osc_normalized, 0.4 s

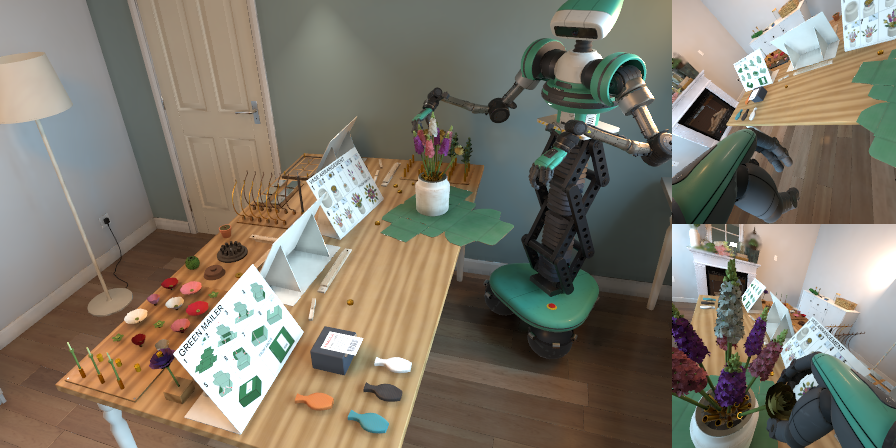R 522 -344 318, 9 43 -90, 98 12 16, 40, tips 15 19 124, 23 73 125, 7 74 125, -10 43 56, -22 42 51. L 419 319 325, 0 0 -100, -100 0 0, 28, tips 15 -25 124, 24 -68 126, 6 -69 125, -10 -40 66, -21 -39 60. Base. Camera 1609 1595 1152, -26 -83 -50, -93 35 -9

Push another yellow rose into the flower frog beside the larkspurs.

[0.002, 0.030, -0.052, 0.000, 0.000, 0.000, 0.48, 0.000, 0.000, 0.000, 0.000, 0.000, 0.000, 0.000, 0.000, 0.000, 0.000, 0.000, 0.000, 0.000, 0.000, 0.000, 0.000, 0.000, 0.000, 0.000, 0.000, 0.000, 0.41, 0.000, 0.000, 0.000, 0.000, 0.000, 0.000, 0.000, 0.000, 0.000, 0.000, 0.000, 0.000, 0.000, 0.000, 0.000, 0.000, 0.000, 0.000]
